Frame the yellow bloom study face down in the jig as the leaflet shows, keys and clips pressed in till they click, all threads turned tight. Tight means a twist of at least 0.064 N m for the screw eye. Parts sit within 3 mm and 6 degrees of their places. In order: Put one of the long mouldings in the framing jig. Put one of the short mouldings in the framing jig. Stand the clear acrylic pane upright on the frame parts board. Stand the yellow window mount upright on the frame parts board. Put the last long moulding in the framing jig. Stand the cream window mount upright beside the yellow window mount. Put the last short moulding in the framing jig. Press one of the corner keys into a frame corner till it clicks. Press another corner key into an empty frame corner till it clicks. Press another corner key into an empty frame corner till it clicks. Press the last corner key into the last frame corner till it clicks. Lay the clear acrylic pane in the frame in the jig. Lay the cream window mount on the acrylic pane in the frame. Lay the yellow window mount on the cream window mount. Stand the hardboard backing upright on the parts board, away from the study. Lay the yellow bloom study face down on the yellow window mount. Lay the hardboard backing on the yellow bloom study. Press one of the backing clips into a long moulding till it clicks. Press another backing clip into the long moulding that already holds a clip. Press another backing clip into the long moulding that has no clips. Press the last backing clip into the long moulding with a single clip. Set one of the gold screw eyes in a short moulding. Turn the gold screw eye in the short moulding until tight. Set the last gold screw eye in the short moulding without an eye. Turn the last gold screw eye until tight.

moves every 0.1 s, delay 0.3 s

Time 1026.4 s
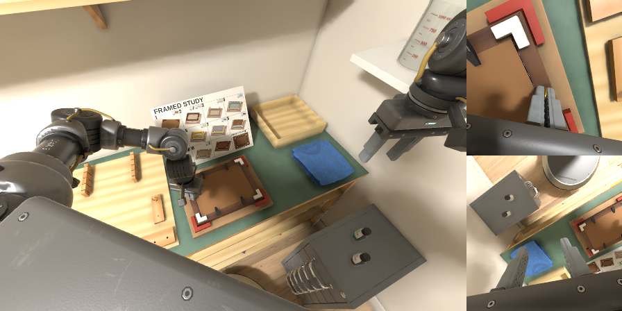C552 R575580309500600500400500492051e617494266 L459679335500600500402500519004e404587336 E520552

L499500500500558500500e504492505
L499500500500558501500
L499500500500559501500
L499500500500559500500
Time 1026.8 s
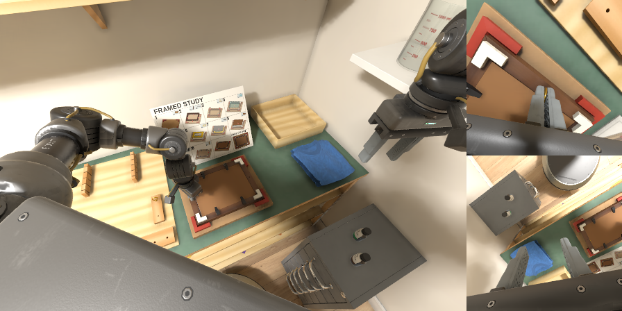C552 R575580309500600500400500492051e617494266 L459679335500600500430500571004e403586336 E520552

L499500500500558500500
L499500500500558500500
L499500500500558501500e505493505
L499500500501558501500
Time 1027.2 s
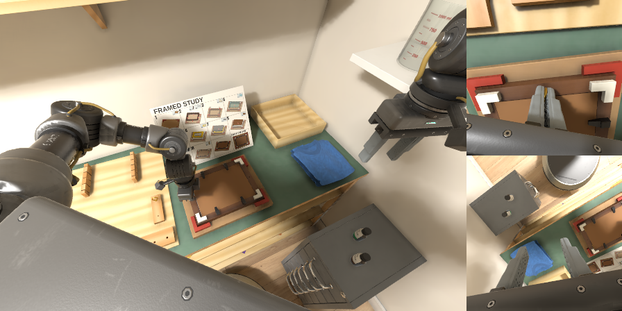C552 R575580309500600500400500492051e617494266 L459679335500600500504500600004e404584338 E520552

L499500500500558500500
L499500500500558500500e504493504
L499500500500559500500
L499500500500559500500
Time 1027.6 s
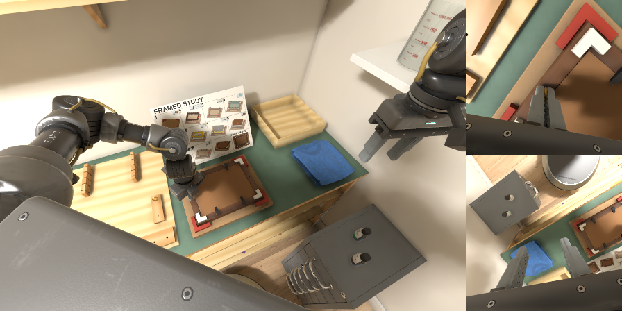C552 R575580309500600500400500492051e617494266 L459679335500600500575500566004e406581339 E520552

L499500500500559500500
L499500500500559500500e505492504
L499500500500556500500
L499500500500544500500
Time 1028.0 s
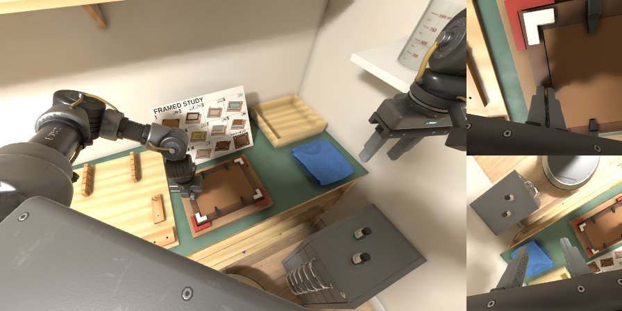C552 R575580310500600500400500492051e617494266 L459679335500600500599500490004e407579341 E520552

L499500500500530500500
L499500500500521500500
L499500500500519500500
L499500500500519501500
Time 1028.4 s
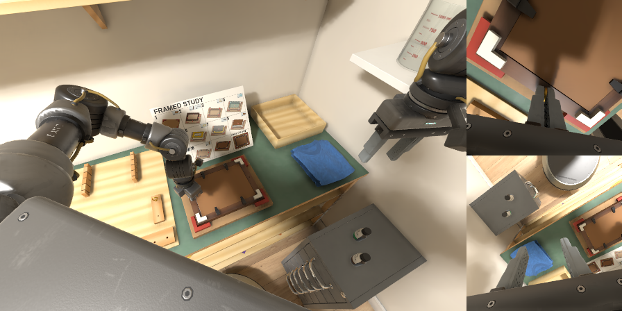C552 R575580310500600500400500492051e617494266 L459680335500600500570500429004e408576342 E520552

L499500500500522501500
L499500500500534500500
L499500500500548500500e504492504
L499500500500557500500
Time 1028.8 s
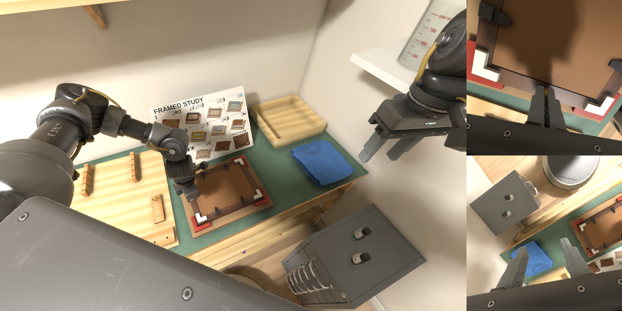C552 R575580309500600500400500492051e617494266 L459680335500600500548500412004e409576343 E520552

L499500500500558500500
L499500500500559500500
L499500500500559501500e507491505
L499500500500559501500
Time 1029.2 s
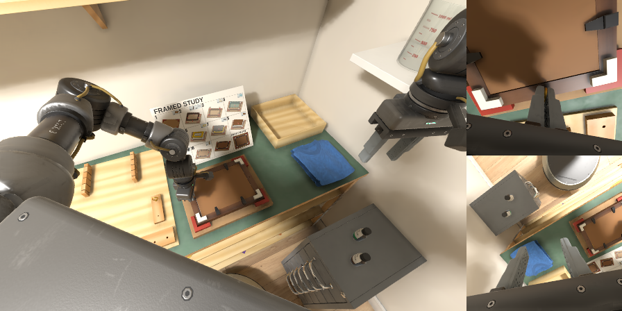C552 R575580310500600500400500492051e617494266 L459680335500600500484500401004e411573344 E520552

L499500500500555500500
L499500500500536500500
hold
hold
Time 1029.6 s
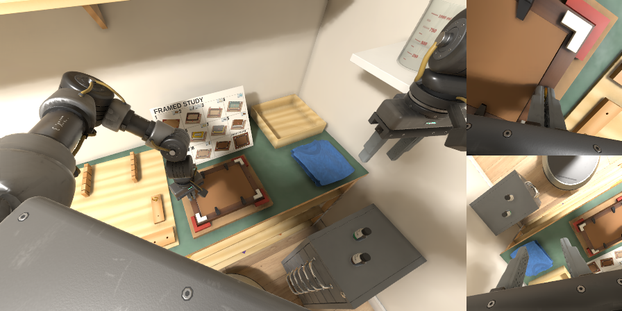C552 R575580310500600500400500492051e617494266 L459680335500600500412500453004e413570345 E520552

L499500500500500500500
hold
hold
L499500500500500500529
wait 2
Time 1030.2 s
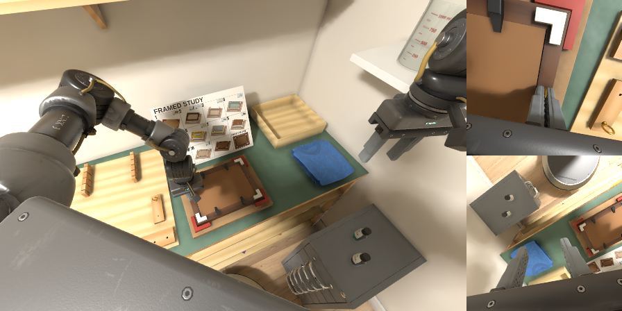C552 R575580309500600500400500492051e617494266 L459680335500600500407500464004e413570346 E520552

hold
hold
hold
L501500500500489500500
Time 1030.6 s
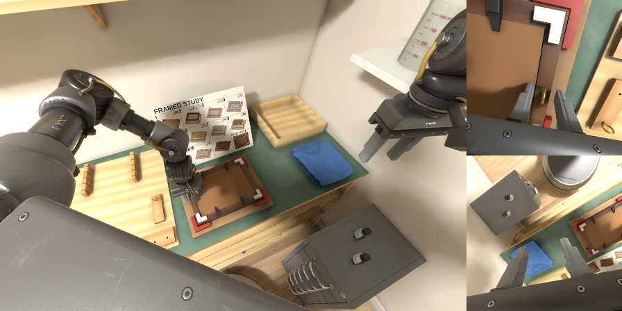C552 R575580309500600500400500492051e617494266 L459680335500600500407500465033e413570345 E520552

L500500500500469500500
L500500500500453500500e499505498
L500500500500448500500
L500500499500448500500
L499500499500448500500
